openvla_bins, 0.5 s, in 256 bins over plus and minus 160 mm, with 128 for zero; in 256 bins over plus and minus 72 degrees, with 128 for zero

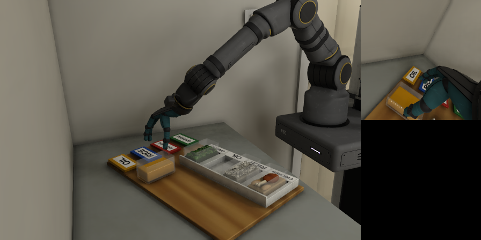R -66 58 888, -21 97 12, -64 -23 73, 70, tips 13 -2 104, 18 81 105, 4 81 105. Base. Camera 467, -5 -94 -34

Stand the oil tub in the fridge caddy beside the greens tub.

127 135 129 128 128 128 222 128 128 128 128 128 128 128 128 128 128 128 128
